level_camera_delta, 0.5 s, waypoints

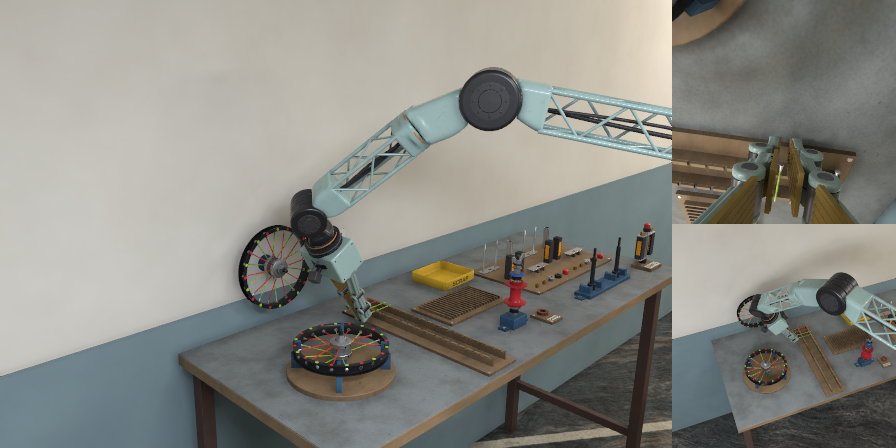R 61 693 1591, 37 86 34, -68 0 74, 10. Base. Camera 733, 0 28 96, 100 0 0

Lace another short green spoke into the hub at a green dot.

R506506505500500500500 B500500500
